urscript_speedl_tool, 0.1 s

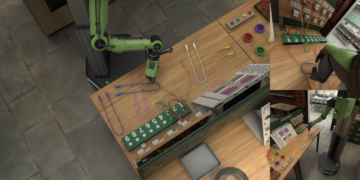R 17 1594 694, 5 100 3, -30 4 -95, 9, tips 17 30 107, 18 64 108, 6 44 74, -10 41 66. Base. Camera 2512, -5 93 36, 100 6 0

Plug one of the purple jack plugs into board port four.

speedl(in_tool([-0.084, -0.097, 0.133, -0.01, -0.35, 1.09]), a=5)
rq_move(232)
set_thumb([0.000, 0.000, 0.000])
set_index([0.000, 0.000, 0.000])
set_middle([0.000, 0.000, 0.000])
set_ring([0.000, 0.000, 0.000])
set_base([0.000, 0.000, 0.00])
